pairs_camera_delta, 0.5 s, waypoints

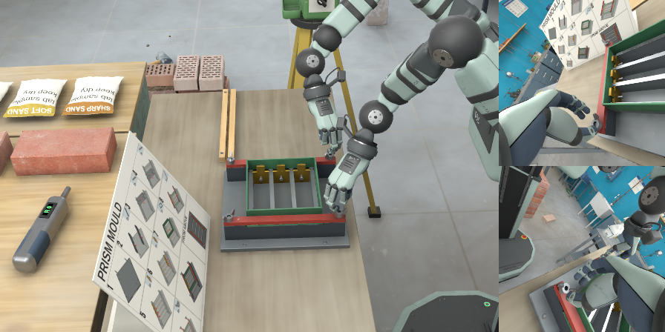R 194 -53 1577, 4 78 62, 33 58 -75, 22, tips 13 22 105, 20 56 105, 5 57 105, -8 33 56. L 196 75 1419, 4 77 64, 67 -49 55, 22, tips 13 -22 104, 20 -56 106, 6 -57 105, -8 -33 56. Base. Camera 1065, -5 -78 -63

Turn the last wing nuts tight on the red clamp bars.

R: position x=+1 y=+1 z=+0 rotation rx=-0.3 ry=-3.5 rz=-2.9 grip=-1 thumb thumb_x=-1 thumb_y=+0 thumb_z=+0 index index_x=+0 index_y=+0 index_z=+0 middle middle_x=+1 middle_y=+0 middle_z=-1 ring ring_x=+0 ring_y=+0 ring_z=-1 | L: position x=+1 y=+1 z=+1 rotation rx=-1.0 ry=-20.1 rz=-16.8 thumb thumb_x=+0 thumb_y=+0 thumb_z=+0 index index_x=+0 index_y=+0 index_z=+0 middle middle_x=+0 middle_y=+0 middle_z=+0 ring ring_x=+0 ring_y=+0 ring_z=-1 | base forward=+0 left=+0 turn_left=+0.0
